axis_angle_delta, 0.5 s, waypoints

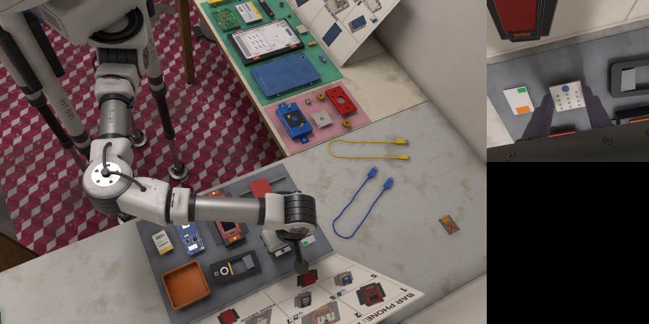R 804 -47 30, -1 0 -100, -40 -92 0, 41. Camera 855 -331 910, -27 40 -88, 76 65 6

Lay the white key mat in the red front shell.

position: -7.7 -1.0 3.6; rotation: -0.04 0.25 0.97 0.2; gripper: 3.9
